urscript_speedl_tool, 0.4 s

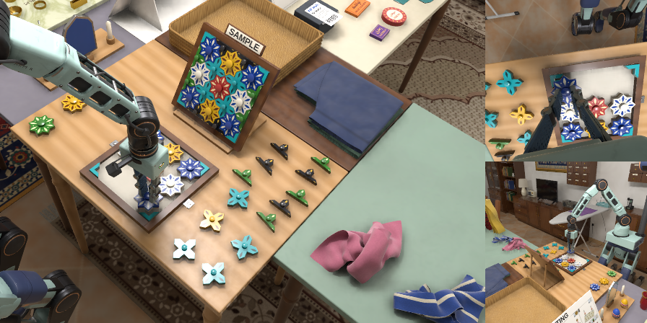R -135 1070 690, 0 100 0, -84 0 54, 21. Base. Camera 1142, 8 80 60, 100 -9 0

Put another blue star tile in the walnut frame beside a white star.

speedl(in_tool([-0.001, 0.001, 0.032, 0.00, 0.00, 0.02]), a=5)
rq_move(231)
set_base([0.000, 0.000, 0.000])
